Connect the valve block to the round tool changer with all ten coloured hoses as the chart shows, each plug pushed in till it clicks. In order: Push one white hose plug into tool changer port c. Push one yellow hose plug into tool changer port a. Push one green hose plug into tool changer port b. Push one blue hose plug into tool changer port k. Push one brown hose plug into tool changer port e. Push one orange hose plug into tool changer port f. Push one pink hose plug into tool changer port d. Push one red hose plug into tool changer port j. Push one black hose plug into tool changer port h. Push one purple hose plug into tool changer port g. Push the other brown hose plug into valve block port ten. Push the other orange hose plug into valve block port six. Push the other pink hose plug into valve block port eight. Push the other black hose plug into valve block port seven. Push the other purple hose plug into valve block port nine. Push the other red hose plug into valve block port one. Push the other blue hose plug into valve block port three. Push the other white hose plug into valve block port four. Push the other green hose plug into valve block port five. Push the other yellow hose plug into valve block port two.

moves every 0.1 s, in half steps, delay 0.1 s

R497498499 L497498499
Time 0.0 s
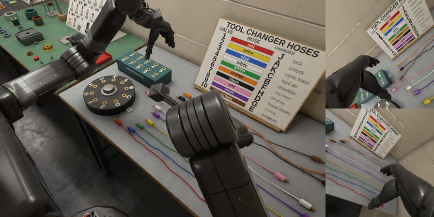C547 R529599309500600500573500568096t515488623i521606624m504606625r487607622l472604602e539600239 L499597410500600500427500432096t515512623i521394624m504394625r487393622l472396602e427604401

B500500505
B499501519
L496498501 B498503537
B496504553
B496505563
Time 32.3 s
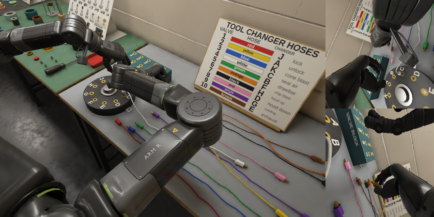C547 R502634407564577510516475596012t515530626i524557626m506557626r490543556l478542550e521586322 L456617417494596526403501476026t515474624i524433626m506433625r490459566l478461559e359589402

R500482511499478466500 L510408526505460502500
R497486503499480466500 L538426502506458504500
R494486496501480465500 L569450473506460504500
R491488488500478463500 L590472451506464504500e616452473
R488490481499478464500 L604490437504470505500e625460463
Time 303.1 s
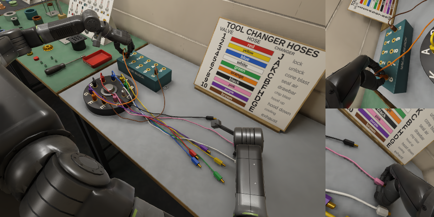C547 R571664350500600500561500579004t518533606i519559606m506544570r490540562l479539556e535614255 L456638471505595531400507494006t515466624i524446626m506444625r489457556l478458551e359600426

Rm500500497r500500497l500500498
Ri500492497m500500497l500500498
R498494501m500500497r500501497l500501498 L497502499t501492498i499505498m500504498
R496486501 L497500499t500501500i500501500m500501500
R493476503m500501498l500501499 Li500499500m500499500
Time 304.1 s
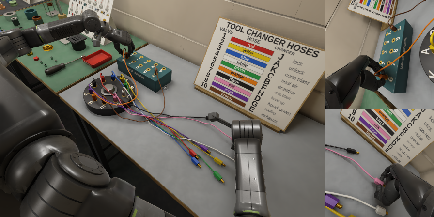C547 R565652354498600503562499578004t518533606i518559607m506545562r490542557l478541551e537612256 L456638471505595531400507494017t514472624i525440627m506438625r490457557l478458551e359600426

R452464543528508521500 L497492499t501502500i499491499m500493500r500502507l501502505
R456470546530510522500 L499480498i499498499m500498500r500500504l500501504
R456472546530510522500 L499462498i499502500r500500504e502482506
R456474546531510524500 L499444498m500501500r500500502l500500502e503474507
R458474545533510523500 L503432492500504500500i500501500r500500502
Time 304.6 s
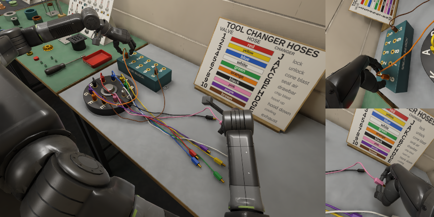C547 R555645365484595525568493573004t518533606i518559607m506545562r490542556l478542551e535616258 L456634471505595531400507493027t515474624i524432626m506432625r490459563l478460557e359597427

R456474546533512523500 L512430480500512500500r500500502l501500502
R458474545530512522500 L522440468501522502500
R456476546530510522500 L530454458503532501500r500501501
R456476546532510522500 L538466450503538501500
R456476546533510523500 L541470447503540501500r500501501
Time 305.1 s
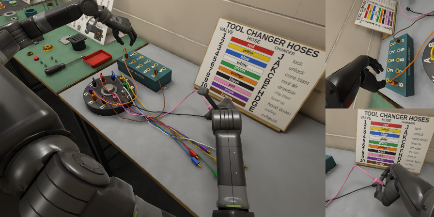C547 R543639379469579553577488563004t518533606i518559607m506545562r490542556l478542551e531625262 L462619463510595531401506514026t515474624i524433625m506432625r490459566l479460559e363594429

R456476546531510524500 L541468447503540501500
R456476546531510524500 L541470445503540501500
R454476546530512522500 L541470445503540501500
R456478546532512522500 L541470445503540501500l500501501
R454476546532510522500 L541468445501540502500
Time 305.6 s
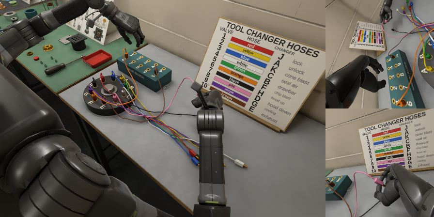C547 R533633390462557572584489553004t518533606i518559607m506545562r490542556l478542551e521638270 L472613452518594528410504543026t515474624i524433625m506432625r490460566l479460559e374593431

R454478546530510522500 L541468445501540502500e553484504
R454476546530510522500 L541470447503540501500e553482503
R452478547533512523500 L541470447502540499500
R452478547533512523500 L541470447502540499500
R452478547530512522500e411540557 L541468447503540501500
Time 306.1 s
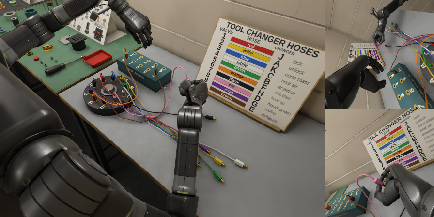C547 R522626403461528588590493543004t518533606i518559607m506545562r490542556l478542551e502652283 L482606438526594522429503571026t515474624i524433625m506432625r490460566l478461560e388589431

R456480546528510521500e427526549 L541468445503540501500
R462482539526508517500e433520544 L541468445503540501500
R471486529521506515500e439516537 L548474442503538501500
R480490519514506509500e453510527 L556482435503534501500
R487492512509504505500e471504518 L561494431503524501500
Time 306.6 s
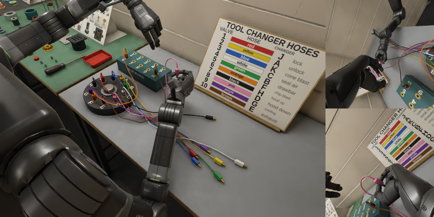C547 R513621413465502593593499535004t518533606i518559607m506545562r490542556l478542551e487657293 L493599425532594514457501590026t515474624i524433625m506432625r490460566l478461560e405584428

Re486502508 L559508433500512500500
R499496498501500502500 L548514447500504500500
L533512463
L518506480
hold
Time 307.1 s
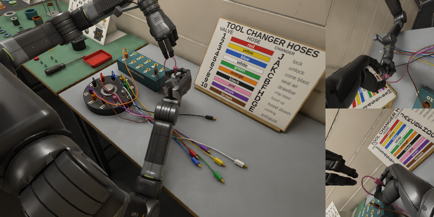C547 R512621414466500594594500534004t518533606i518559607m506545562r490542556l478542551e485657294 L505601412532594512465500594026t515474624i524433625m506432625r490460566l478461560e415585424

hold
R497498499
hold
hold
L503504497
L510514494
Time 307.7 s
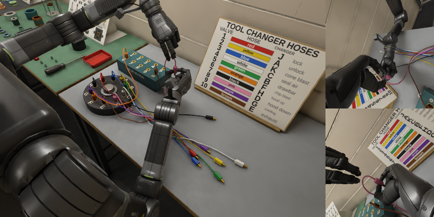C547 R512621414466500594594500534004t518533606i518559607m506545562r490542556l478542551e485657294 L506602412532594512465500594026t515474624i524433625m506432625r490460566l478461560e415585424

L518526491
L524534490500502500500
L523534493
L516530496
L510528498
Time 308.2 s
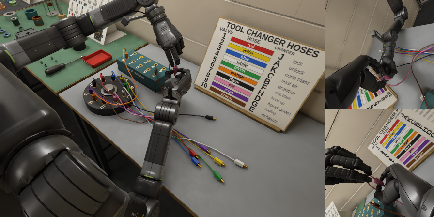C547 R512621414466500594594500534004t518533606i518559607m506545562r490542556l478542551e485657294 L511609410532594512466500594027t515474624i524433625m506432625r490460566l478461560e419588422

L509526501
L507522501
L505518502
hold
hold
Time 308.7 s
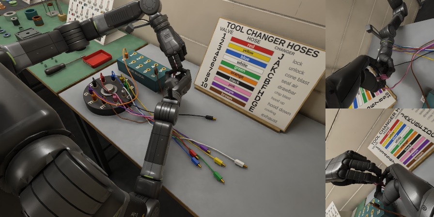C547 R512621414466500594594500534004t518533606i518559607m506545562r490542556l478542551e485657294 L513615411532594512465500594026t515474624i524433625m506432625r490460566l478461560e420591421

L499498498
Lt500495500i500505500m500505500
hold
Rt500509495r500501500 Lt500495500i500506500m500505500
Lt500496500i500506500m500505500
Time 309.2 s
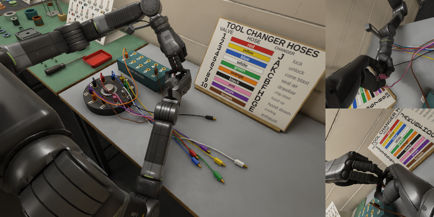C547 R512621414466500594594500534004t518533606i518559607m506545562r490542556l478542551e485657294 L513615411532594512465500594017t515469624i524438626m506437625r490460566l478461560e420591421

Lt500496500i500506500m500505500
Lt499500500i500506500m500505500
Li500501500m500505500
Lm500505500
Lm500505500
